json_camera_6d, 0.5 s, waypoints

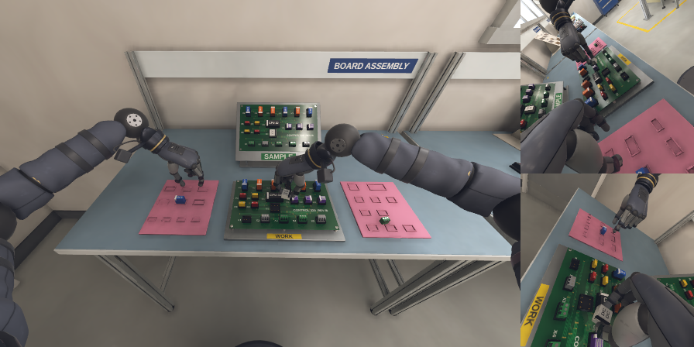R 79 56 574, 0 74 67, -93 -24 27, 11, tips 15 29 124, 15 64 125, 7 45 63, -11 42 56, -22 42 51. L -215 29 599, 0 74 67, -100 -1 1, 25, tips 15 -19 125, 15 -74 126, 7 -44 74, -10 -40 66, -22 -39 60. Base. Camera 516, 0 -74 -67
{"right": {"position": [0.079, 0.056, 0.574], "rotation": [-0.356, 0.631, -0.689, -0.934, -0.237, 0.266], "gripper": 0.011, "thumb": [0.015, 0.029, 0.124], "index": [0.015, 0.064, 0.125], "middle": [0.007, 0.045, 0.063], "ring": [-0.011, 0.042, 0.056], "little": [-0.022, 0.042, 0.051]}, "left": {"position": [-0.215, 0.029, 0.599], "rotation": [-0.017, 0.675, -0.738, -1.000, -0.008, 0.015], "gripper": 0.025, "thumb": [0.015, -0.019, 0.125], "index": [0.015, -0.074, 0.126], "middle": [0.007, -0.044, 0.074], "ring": [-0.010, -0.040, 0.066], "little": [-0.022, -0.039, 0.060]}, "base": [0.000, 0.000, 0.000]}

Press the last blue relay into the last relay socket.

{"right": {"position": [0.048, 0.079, 0.579], "rotation": [-0.018, 0.673, -0.739, -1.000, -0.012, 0.013], "gripper": 0.000, "thumb": [0.016, 0.041, 0.121], "index": [0.017, 0.051, 0.122], "middle": [0.007, 0.045, 0.063], "ring": [-0.011, 0.043, 0.056], "little": [-0.022, 0.042, 0.051]}, "left": {"position": [-0.268, 0.057, 0.616], "rotation": [-0.024, 0.673, -0.739, -1.000, -0.014, 0.020], "gripper": 0.025, "thumb": [0.015, -0.020, 0.125], "index": [0.015, -0.074, 0.126], "middle": [0.007, -0.044, 0.073], "ring": [-0.010, -0.040, 0.066], "little": [-0.021, -0.039, 0.060]}, "base": [0.000, 0.000, 0.000]}
